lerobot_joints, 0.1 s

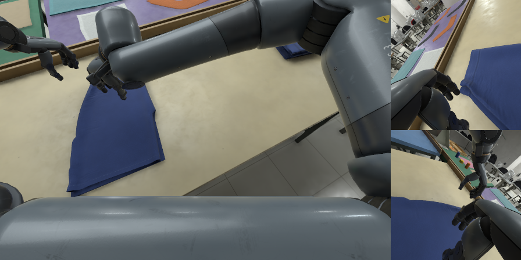R joints 98 23 -87 103 67 -47 54, 449 243 130, -3 2 -100, 51 86 1, 49, tips 17 14 124, 27 80 125, 6 80 125, -16 81 121. L joints 56 101 -67 105 98 -43 2, 567 449 103, -8 4 -100, -96 28 9, 50, tips 17 -14 124, 27 -80 124, 6 -80 124, -16 -81 121. Torso joints 576. Base. Head 0 62. Camera 115 0 512, 47 0 -88, 0 -100 0
{"right_j1.pos": 98.0, "right_j2.pos": 23.5, "right_j3.pos": -87.3, "right_j4.pos": 103.4, "right_j5.pos": 67.0, "right_j6.pos": -46.6, "right_j7.pos": 54.0, "right_grip.pos": 51, "right_thumb_x.pos": 17.0, "right_thumb_y.pos": 14.2, "right_thumb_z.pos": 123.7, "right_index_x.pos": 26.5, "right_index_y.pos": 79.7, "right_index_z.pos": 124.8, "right_middle_x.pos": 5.6, "right_middle_y.pos": 80.5, "right_middle_z.pos": 124.7, "right_ring_x.pos": -15.6, "right_ring_y.pos": 80.7, "right_ring_z.pos": 121.1, "left_j1.pos": 55.5, "left_j2.pos": 100.5, "left_j3.pos": -66.5, "left_j4.pos": 104.8, "left_j5.pos": 97.9, "left_j6.pos": -42.9, "left_j7.pos": 2.0, "left_grip.pos": 52, "left_thumb_x.pos": 16.8, "left_thumb_y.pos": -13.7, "left_thumb_z.pos": 123.6, "left_index_x.pos": 26.6, "left_index_y.pos": -80.0, "left_index_z.pos": 124.5, "left_middle_x.pos": 5.6, "left_middle_y.pos": -80.1, "left_middle_z.pos": 124.4, "left_ring_x.pos": -15.6, "left_ring_y.pos": -80.6, "left_ring_z.pos": 121.2, "t1.pos": 576.0, "forward.pos": 0.0, "left.pos": 0.0, "turn_left.pos": 0.0, "pan.pos": 0.0, "tilt.pos": 62.0}

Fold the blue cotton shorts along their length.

{"right_j1.pos": 97.9, "right_j2.pos": 25.4, "right_j3.pos": -88.3, "right_j4.pos": 100.9, "right_j5.pos": 68.6, "right_j6.pos": -47.7, "right_j7.pos": 53.5, "right_grip.pos": 52, "right_thumb_x.pos": 17.0, "right_thumb_y.pos": 13.2, "right_thumb_z.pos": 123.7, "right_index_x.pos": 26.6, "right_index_y.pos": 79.3, "right_index_z.pos": 124.8, "right_middle_x.pos": 5.6, "right_middle_y.pos": 79.9, "right_middle_z.pos": 124.7, "right_ring_x.pos": -15.8, "right_ring_y.pos": 80.6, "right_ring_z.pos": 121.1, "left_j1.pos": 55.2, "left_j2.pos": 100.5, "left_j3.pos": -67.5, "left_j4.pos": 106.8, "left_j5.pos": 90.6, "left_j6.pos": -41.0, "left_j7.pos": 13.7, "left_grip.pos": 52, "left_thumb_x.pos": 16.9, "left_thumb_y.pos": -14.1, "left_thumb_z.pos": 123.7, "left_index_x.pos": 26.6, "left_index_y.pos": -79.4, "left_index_z.pos": 124.6, "left_middle_x.pos": 5.6, "left_middle_y.pos": -80.0, "left_middle_z.pos": 124.1, "left_ring_x.pos": -15.9, "left_ring_y.pos": -80.3, "left_ring_z.pos": 121.1, "t1.pos": 576.8, "forward.pos": 0.0, "left.pos": 0.0, "turn_left.pos": 0.0, "pan.pos": 0.0, "tilt.pos": 62.0}
